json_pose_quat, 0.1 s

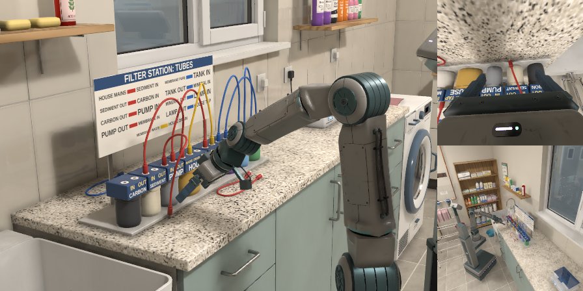R 417 -374 998, 57 -40 -72, 56 83 -1, 110. Base. Camera 420 1108 1523, -5 -96 -26, -100 5 -2
{"arm": {"position": [0.417, -0.374, 0.998], "rotation": [0.357, 0.270, 0.887, -0.114], "gripper": 0.110}, "base": [0.000, 0.000, 0.000]}

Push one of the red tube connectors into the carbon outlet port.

{"arm": {"position": [0.420, -0.379, 0.983], "rotation": [0.359, 0.244, 0.892, -0.123], "gripper": 0.070}}
